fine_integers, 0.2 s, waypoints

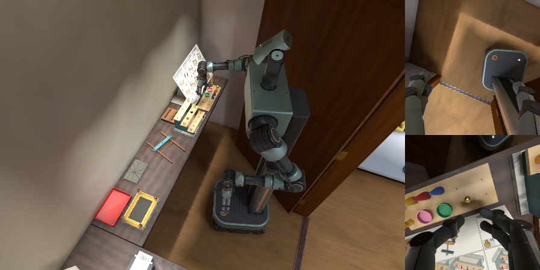R 372 -528 112, 0 0 -100, 57 82 0, 24, tips 0 -21 145, 12 20 147, -12 19 146. L 186 281 73, 0 9 -100, 3 -100 -9, 126, tips 0 75 145, 12 -74 147, -12 -74 147. Base. Camera 292 873 1513, 3 -59 -81, -100 -7 1
37211,-52794,11245,-9448,-29962,28,2378,0,-2130,14547,1151,1968,14660,-1152,1949,14630,18599,28099,7339,-30485,-409,-16,12610,0,7514,14544,1151,-7409,14653,-1151,-7409,14653,0,0,0

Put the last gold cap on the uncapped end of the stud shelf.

35426,-53254,7834,-10226,-29696,16,2377,0,-2201,14539,1152,1977,14656,-1152,1957,14625,18614,28105,7319,-30498,-409,1,12610,0,7516,14543,1152,-7410,14652,-1151,-7410,14652,-3,-7,-3
